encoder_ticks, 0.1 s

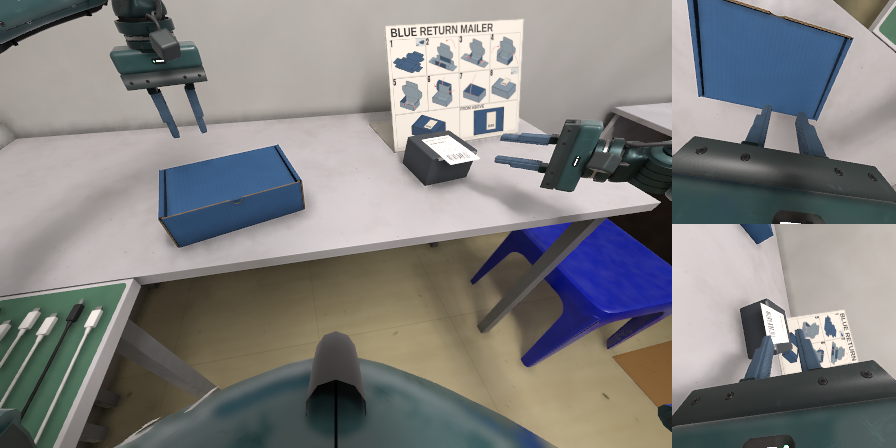R joints 45 72 -42 88 -33 44 -155, 563 -329 118, 61 77 -19, 22 6 97, 31. L joints 113 36 -99 66 -75 102 -124, 555 264 165, -1 0 -100, -44 90 1, 35. Torso joints 234. Base. Head 0 45. Camera 111 0 364, 71 0 -71, 0 -100 0
2562,2870,1564,3048,1678,2545,283,31,3328,2457,927,2800,1192,3211,642,35,234,0,0,2048,2048,2560

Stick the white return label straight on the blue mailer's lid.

2559,2860,1562,3044,1674,2541,278,31,3328,2456,927,2800,1192,3211,642,35,234,0,0,2048,2048,2560
